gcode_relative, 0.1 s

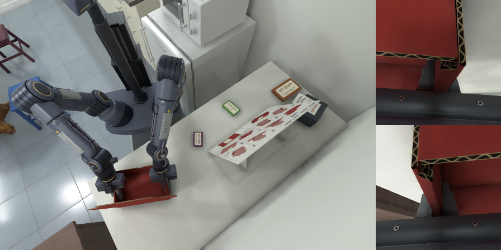R 539 -139 32, 57 -4 -82, 7 100 0, 9. L 552 85 23, 57 -4 -82, 6 100 0, 9. Base. Camera 670 210 920, -41 3 -91, 21 97 -6

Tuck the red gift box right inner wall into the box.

T1 G91 G1 X0.0 Y0.0 Z0.0 A0.0 B0.0 C0.0 S8.4
T2 G91 G1 X0.0 Y0.0 Z0.0 A0.0 B0.0 C0.0 S8.2
